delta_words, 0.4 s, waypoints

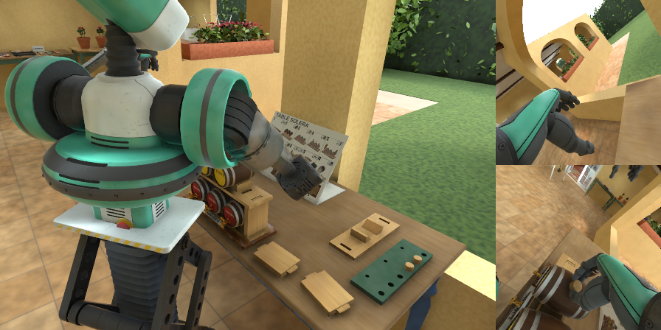R -101 439 1048, 0 100 0, -63 0 77, 17, tips 15 30 124, 23 61 126, 7 63 125, -10 43 56, -22 42 51. L -388 252 1318, -1 90 44, -21 43 -88, 81, tips 15 1 125, 21 -95 126, 4 -95 126, -13 -95 122, -27 -95 107. Base. Camera 712, 1 44 90, 100 -2 0

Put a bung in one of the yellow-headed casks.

R down 1 near 1 tipaway 0 open 5t500497500i500502500m500502500r500499500l500500500 L right 0 tipaway 0 open 1t500500500r500500500l500500500 B500500501
